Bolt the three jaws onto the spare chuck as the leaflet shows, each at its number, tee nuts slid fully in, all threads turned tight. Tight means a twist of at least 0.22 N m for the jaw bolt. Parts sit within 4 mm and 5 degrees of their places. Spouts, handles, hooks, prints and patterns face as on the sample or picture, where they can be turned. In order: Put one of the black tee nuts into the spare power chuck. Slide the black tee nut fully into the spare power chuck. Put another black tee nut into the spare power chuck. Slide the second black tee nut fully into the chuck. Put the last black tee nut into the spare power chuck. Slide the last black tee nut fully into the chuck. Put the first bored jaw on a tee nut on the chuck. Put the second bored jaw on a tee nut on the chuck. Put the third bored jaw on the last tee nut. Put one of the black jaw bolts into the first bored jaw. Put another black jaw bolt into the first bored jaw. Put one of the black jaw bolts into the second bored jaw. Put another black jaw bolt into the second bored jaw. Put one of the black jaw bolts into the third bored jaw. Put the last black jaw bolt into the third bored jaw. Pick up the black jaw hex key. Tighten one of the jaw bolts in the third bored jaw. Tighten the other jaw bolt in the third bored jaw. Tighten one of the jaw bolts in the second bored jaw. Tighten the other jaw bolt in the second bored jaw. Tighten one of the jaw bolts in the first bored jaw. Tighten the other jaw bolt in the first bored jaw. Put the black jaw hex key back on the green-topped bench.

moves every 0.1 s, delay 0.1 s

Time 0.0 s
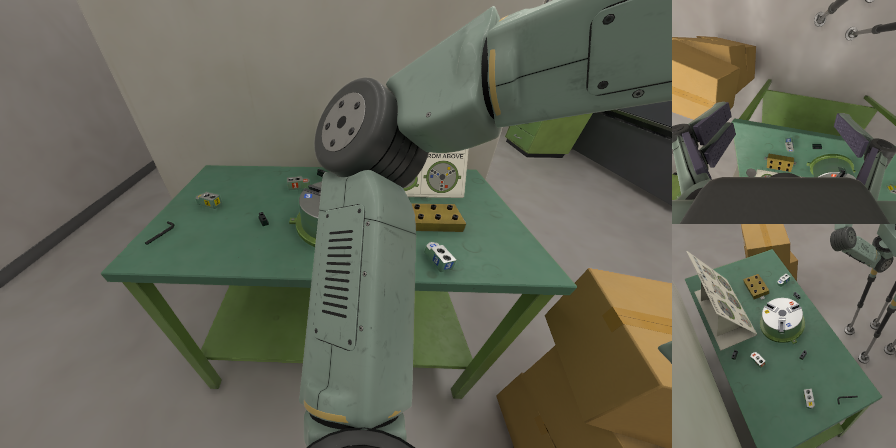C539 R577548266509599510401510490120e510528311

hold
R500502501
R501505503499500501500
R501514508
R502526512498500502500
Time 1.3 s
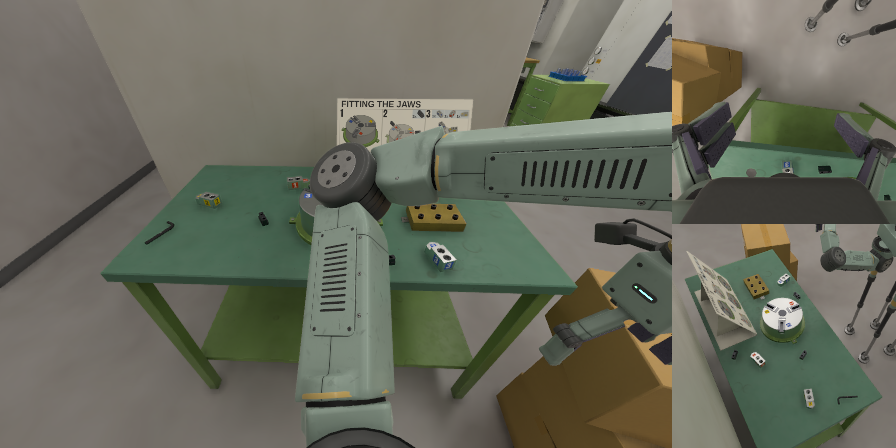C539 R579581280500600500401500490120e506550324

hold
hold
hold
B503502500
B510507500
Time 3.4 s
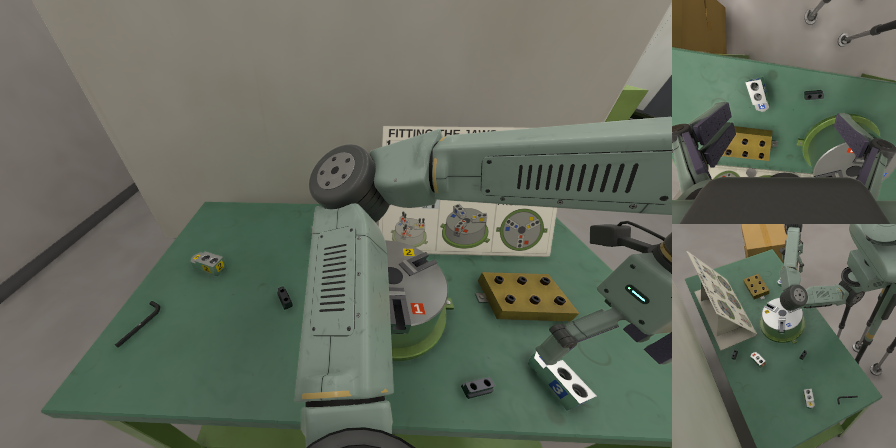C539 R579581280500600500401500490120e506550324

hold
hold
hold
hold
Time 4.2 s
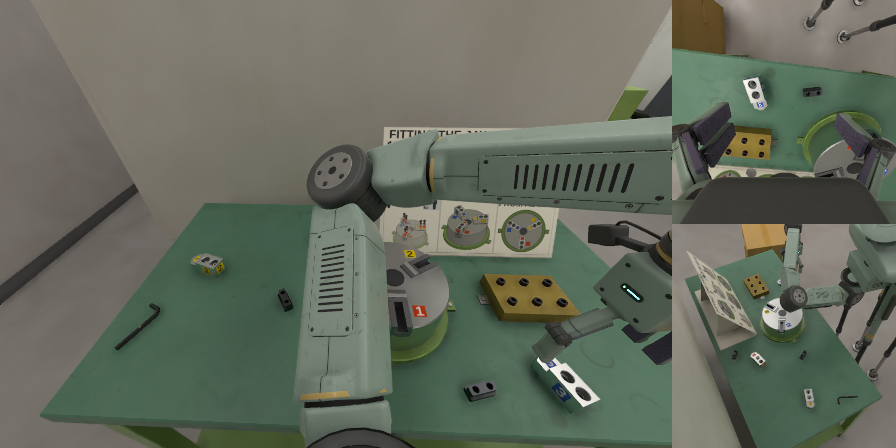C539 R577581281500600500400500495120e503550324

R469500514500523500500e458498496
R459500519500530500500e448503494
R452500522500536500460e440506490
R448500524500539501460e435504482
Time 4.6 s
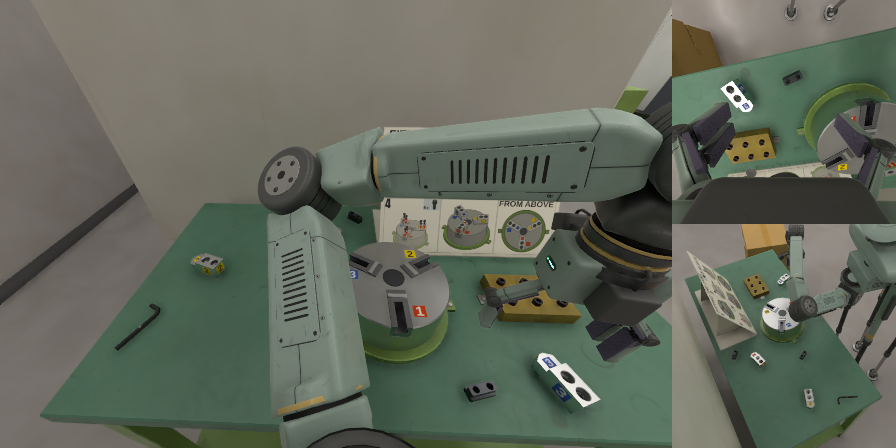C539 R560581289501600500407501538119e481551321

R449500523500538501460e436502475
R448500524500539501460e437504470
R449500523500538501460e443505467
R449500523500538501460e447507464
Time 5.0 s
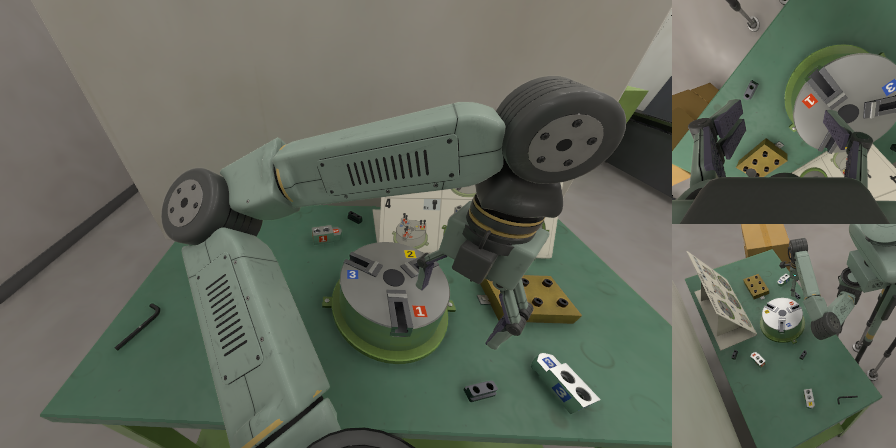C539 R541581298501600500437501578094e461553313

R448500523500539501460e451507460
R449500524501539500460e456506457
R448500525501539500464e461506456
R448502524500539501500e467505457
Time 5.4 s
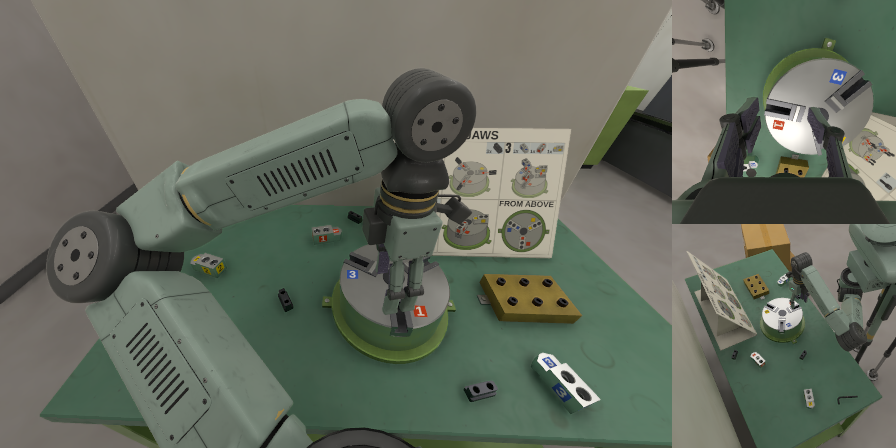C539 R519581308501600500489500599058e439556296

R448507524500539501500e472504457
R449517524500539501500e475506458
R449527524501539501500e478508458
R449536524501539500500e481506456
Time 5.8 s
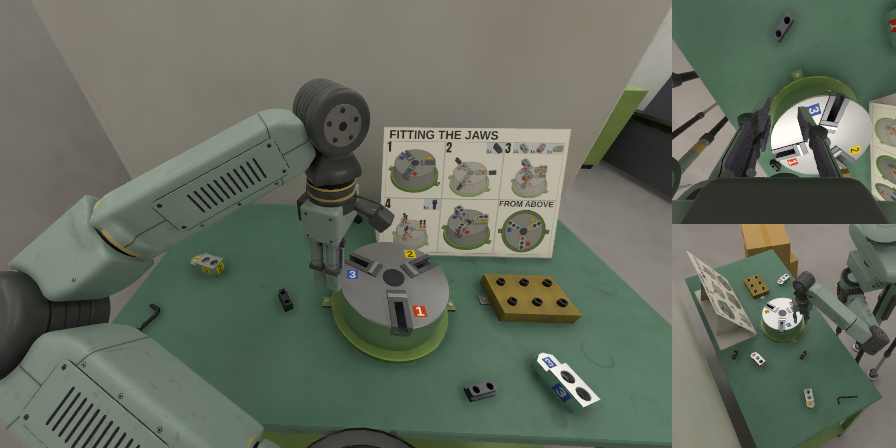C539 R494588319501600500552500586035e423560273

R452540522501536500500e487502461
R458538520501532501500e492494467
R467529516501525501500e496495479
R476521512501518501500e497502489
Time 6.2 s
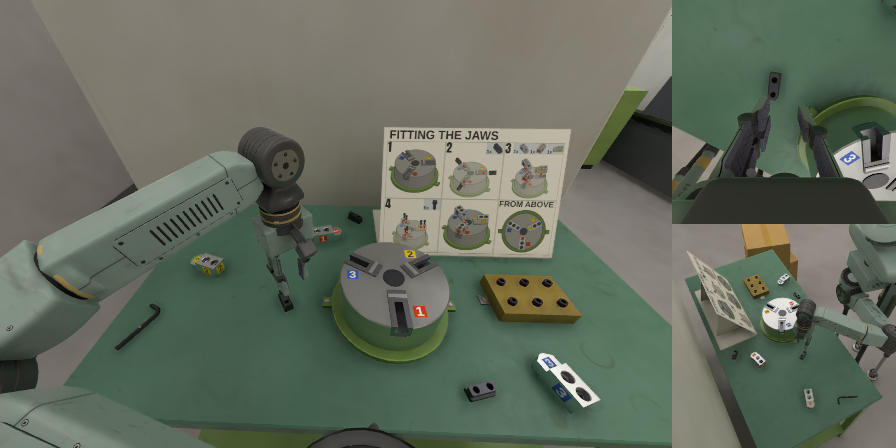C539 R475603327501600499585500553035e419560259

R486513508501511500500
R494506504
R499502501500501501500
hold
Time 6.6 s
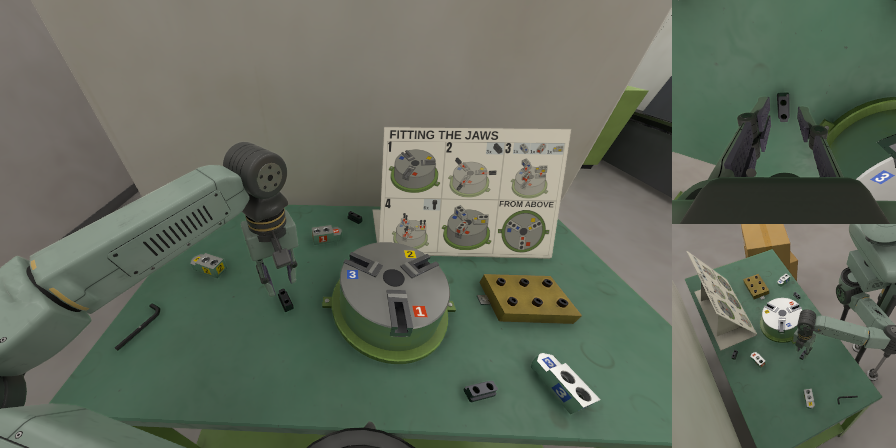C539 R472607329501600500590499545035e418562258

hold
hold
R500504500500499500500
R499509500500498500500
R499516500500498500500
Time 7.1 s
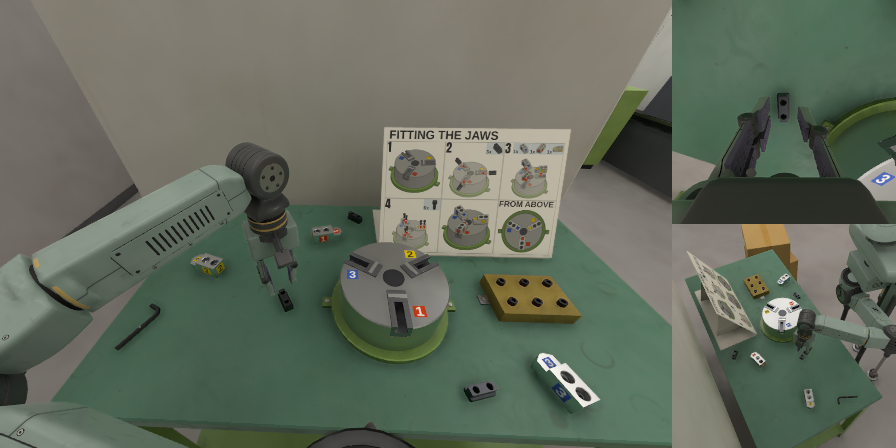C539 R472607329500600500589500545035e418562258

R499520500500498500500
R500518500
R500512500500499500464
R500506500
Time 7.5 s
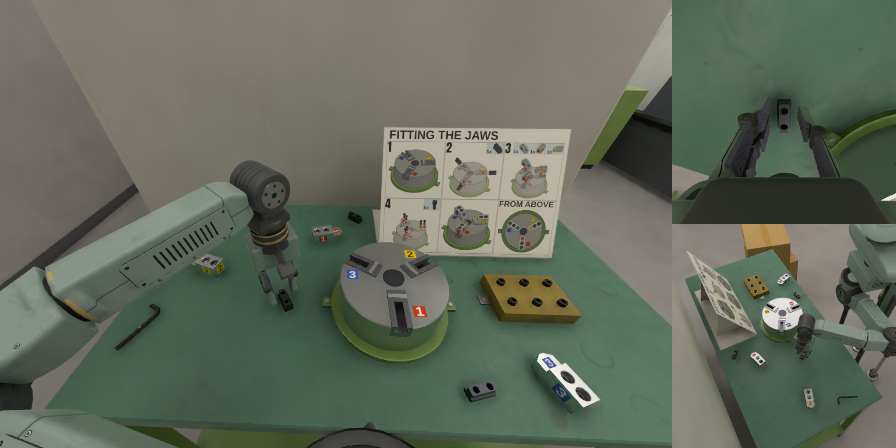C539 R471615329500600500588500547035e417566258

R500503500
R500502500
hold
hold
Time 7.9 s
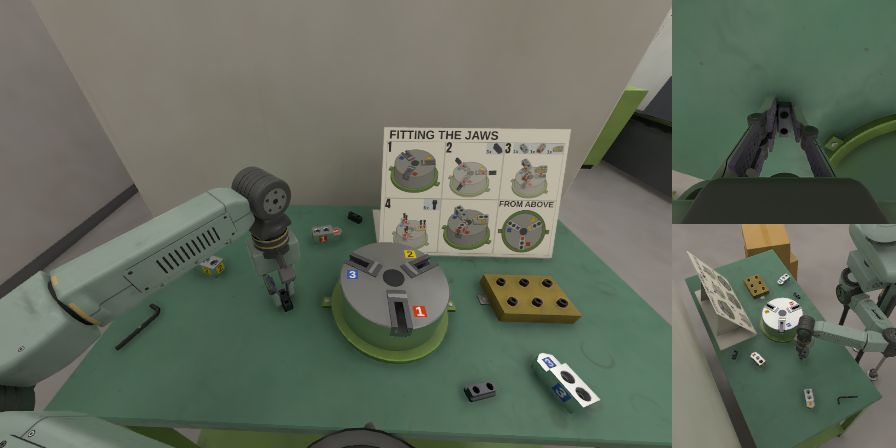C539 R471617329500600500588500548015e417567258

hold
R500493500
R501483500
R504469502501498500500
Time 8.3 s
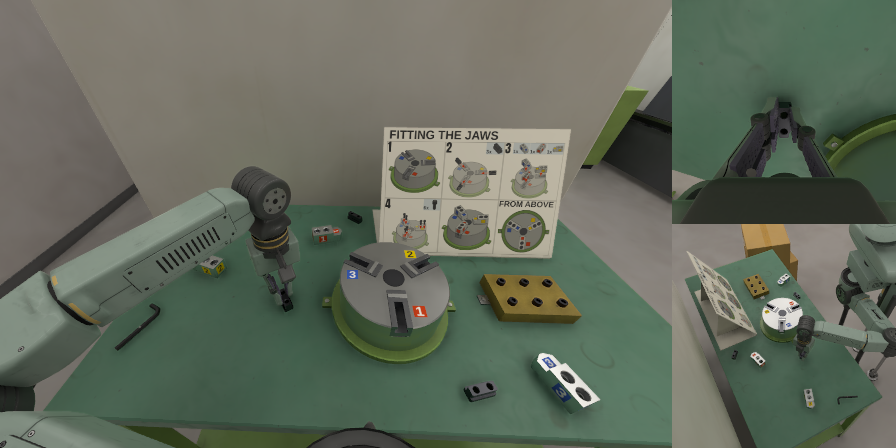C539 R471616329500600500588500548014e417566258

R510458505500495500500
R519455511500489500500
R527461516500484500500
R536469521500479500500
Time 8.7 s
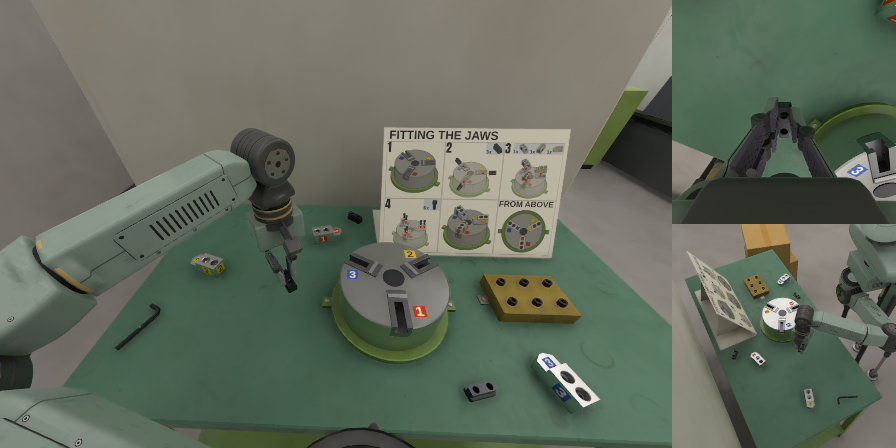C539 R477598332500600500582500558014e423554265

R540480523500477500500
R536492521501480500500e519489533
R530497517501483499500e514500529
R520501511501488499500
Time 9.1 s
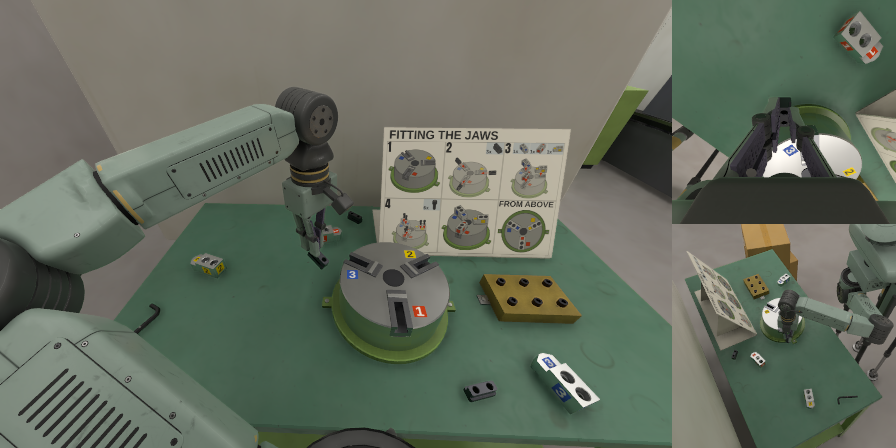C539 R493591341499600500561500580000e432547279

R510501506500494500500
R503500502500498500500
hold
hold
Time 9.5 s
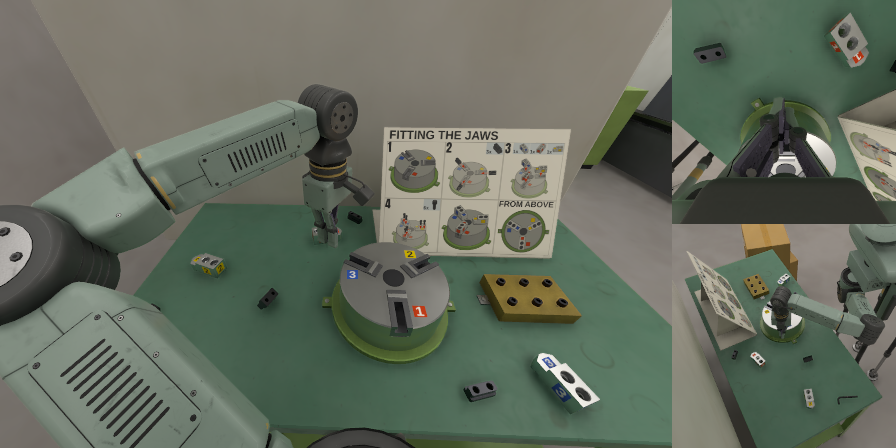C539 R497591344500600500553500585000e433546282

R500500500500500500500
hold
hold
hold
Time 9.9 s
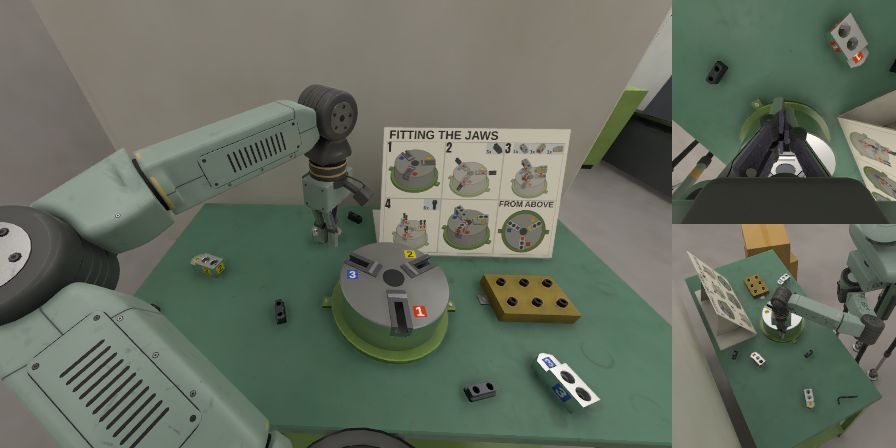C539 R497591344500600500553500585000e433546282

hold
R496500497500504500500
R490500492500509500536
R480503484500517500500
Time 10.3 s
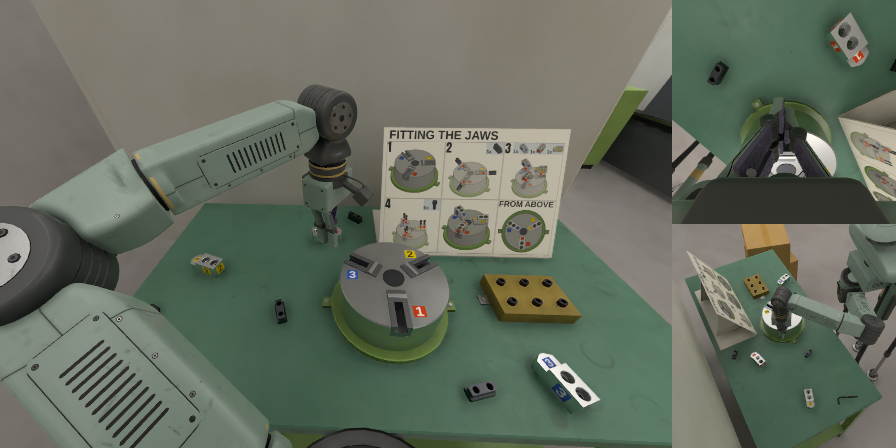C539 R496591343500600500557500582000e432547280

R471507477500525500500
R464517472500531500500e475525464
R459527467499535500500e475523453
R464529470499532500500e481515452
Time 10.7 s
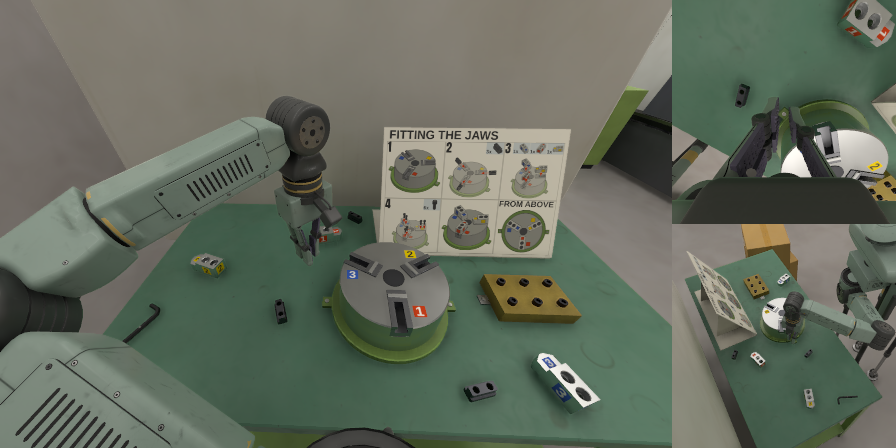C539 R483596332500600501584500555021e422557265

R470527475499527500500e487510457
R479520483500519500500e493509472
R488512491500511500500
R495506496499506500500
